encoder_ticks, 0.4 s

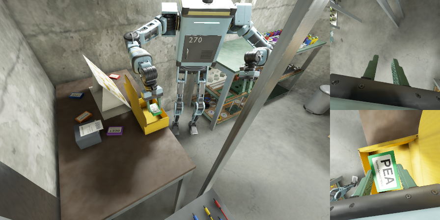R joints 89 47 -87 74 83 -67 0, 590 -343 120, 21 11 -97, 45 -89 -1, 54. L joints 49 51 -47 126 38 -82 -17, 464 238 154, 53 -8 -84, -82 -30 -49, 32. Torso joints 494. Base. Camera 1229 -308 719, -72 3 -69, 2 100 2
3058,2587,1064,2891,2990,1286,2051,54,2611,2633,1512,3478,2485,1111,1860,32,494,0,0,2048

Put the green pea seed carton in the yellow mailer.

3030,2577,1064,2866,2983,1313,2037,52,2610,2633,1511,3477,2485,1111,1860,32,494,0,0,2048
